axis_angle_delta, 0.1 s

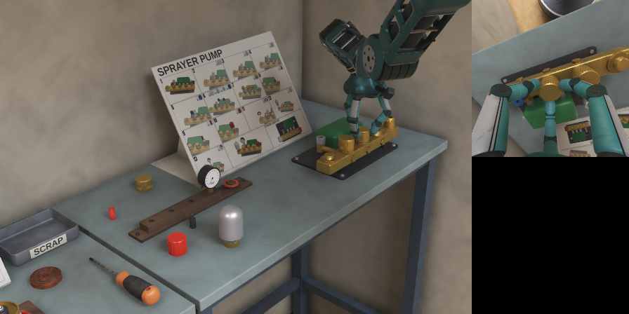R 459 -273 86, 0 1 -100, 71 70 0, 37, tips 0 -28 152, 23 13 151, -23 13 152. Base. Camera -405 896 707, 68 -59 -44, -67 -74 -3

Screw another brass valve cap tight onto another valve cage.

position: 0.0 0.0 -0.1; rotation: 0.00 -0.01 1.00 26.5; gripper: 3.7; thumb: 0.0 0.0 0.0; index: -0.1 -0.1 -0.1; middle: 0.0 0.0 0.0
base: 0.0 0.0 0.0
